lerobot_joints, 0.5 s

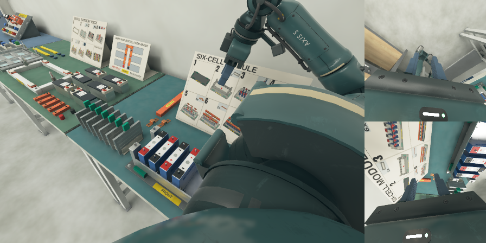R joints 110 118 -74 122 -86 106 -13, 237 -520 269, 29 -7 -95, -26 95 -15, 45. L joints 119 74 -112 126 -81 90 -99, 349 302 180, 1 0 -100, 50 -87 0, 33. Torso joints 405. Base. Head -55 42. Camera 77 -68 499, 43 -61 -67, -82 -57 0
{"right_j1.pos": 110.0, "right_j2.pos": 118.3, "right_j3.pos": -74.4, "right_j4.pos": 122.4, "right_j5.pos": -85.5, "right_j6.pos": 106.4, "right_j7.pos": -12.9, "right_grip.pos": 41, "left_j1.pos": 118.6, "left_j2.pos": 74.3, "left_j3.pos": -111.6, "left_j4.pos": 126.4, "left_j5.pos": -80.6, "left_j6.pos": 90.1, "left_j7.pos": -99.3, "left_grip.pos": 30, "t1.pos": 405.0, "forward.pos": 0.0, "left.pos": 0.0, "turn_left.pos": 0.0, "pan.pos": -54.9, "tilt.pos": 42.2}

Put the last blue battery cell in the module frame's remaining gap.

{"right_j1.pos": 84.1, "right_j2.pos": 128.3, "right_j3.pos": -59.0, "right_j4.pos": 105.7, "right_j5.pos": -81.6, "right_j6.pos": 102.8, "right_j7.pos": -29.0, "right_grip.pos": 41, "left_j1.pos": 118.8, "left_j2.pos": 74.2, "left_j3.pos": -111.8, "left_j4.pos": 126.4, "left_j5.pos": -80.5, "left_j6.pos": 90.1, "left_j7.pos": -99.3, "left_grip.pos": 30, "t1.pos": 404.5, "forward.pos": 0.1, "left.pos": 0.1, "turn_left.pos": 0.0, "pan.pos": -54.9, "tilt.pos": 42.2}
